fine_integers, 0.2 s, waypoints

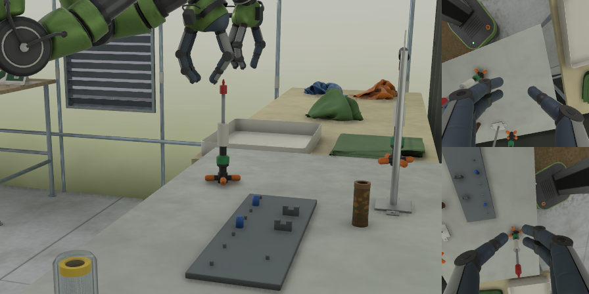R 498 -70 253, -3 1 -100, -92 38 3, 22, tips 0 -20 145, 12 19 147, -12 19 147. L 613 221 254, -2 -4 -100, 70 71 -4, 40, tips 0 29 145, 12 -28 146, -12 -27 147. Base. Camera 454 -1258 380, 6 97 -22, 100 -6 1
49793,-6974,25318,17388,-25909,-426,2206,0,-2025,14511,1152,1891,14683,-1152,1891,14667,61285,22101,25422,-11890,-29068,715,3978,0,2923,14508,1152,-2795,14624,-1152,-2733,14657,0,0,0

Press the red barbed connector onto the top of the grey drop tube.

done
